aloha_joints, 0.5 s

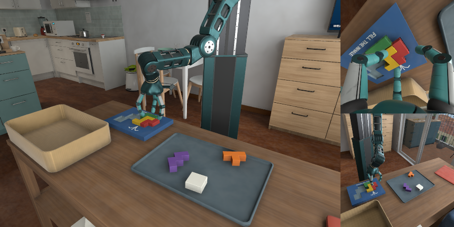R joints 54 23 66 -30 -109 -50, 280 -360 76, 7 -10 -99, 99 -12 8, 65, tips 0 -33 152, 47 27 153, -30 18 153. Torso joints 796. Base. Camera 1151 -173 475, -90 -10 -42, -10 99 -2
[0.938, 0.408, 1.146, -0.519, -1.910, -0.867, 0.44, 0.000, -0.033, 0.152, 0.047, 0.027, 0.153, -0.030, 0.018, 0.153, 0.796, 0.000, 0.000, 0.000]

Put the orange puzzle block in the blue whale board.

[0.733, 0.414, 1.216, -0.205, -1.977, -0.291, 0.44, 0.000, -0.033, 0.153, 0.047, 0.027, 0.153, -0.030, 0.017, 0.153, 0.796, 0.000, 0.000, 0.000]
